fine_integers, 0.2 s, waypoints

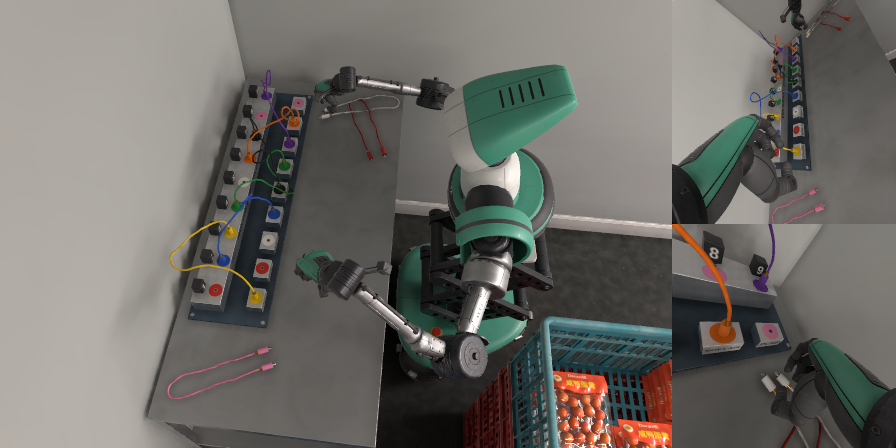R 532 -403 57, -1 0 -100, 66 -75 0, 12, tips 17 28 107, 17 66 108, 6 44 74, -10 40 66, -21 39 59. L 479 354 279, 23 11 -97, -43 90 0, 12, tips 17 -28 107, 17 -66 108, 6 -44 74, -10 -40 66, -21 -39 60. Base. Camera 368 874 1412, 6 -51 -86, -100 -8 -2
53203,-40289,5716,-29362,-11130,133,1180,1720,2803,10673,1734,6593,10785,610,4372,7394,-969,4043,6576,-2149,3925,5935,47928,35379,27922,-6355,28148,861,1156,1735,-2815,10665,1741,-6561,10763,640,-4379,7414,-997,-4032,6643,-2104,-3945,5962,0,0,0

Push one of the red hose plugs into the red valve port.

53388,-40679,3278,-29542,-10636,-4,1148,1724,2804,10675,1722,6611,10787,605,4310,7418,-978,4057,6495,-2142,3877,5963,47954,35355,27908,-6361,28147,863,1154,1736,-2809,10666,1736,-6535,10760,638,-4389,7435,-1001,-4038,6617,-2075,-3948,5965,-11,2,-1
